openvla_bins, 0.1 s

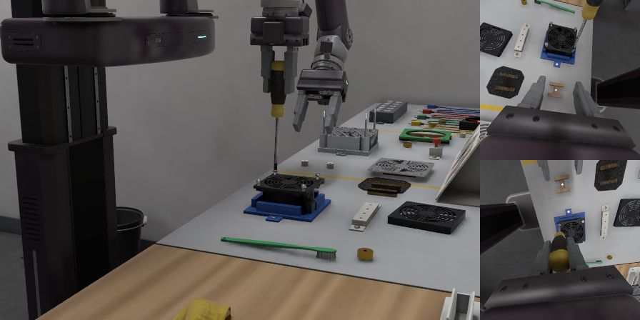R 70 -134 1126, -1 97 23, 92 10 -37, 30. L 148 -71 1257, -26 86 -43, -92 -8 39, 55. Base. Camera 1163, 0 -97 -23

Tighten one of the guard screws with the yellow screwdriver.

128 128 127 128 172 138 0 128 128 128 128 128 128 150 128 128 128
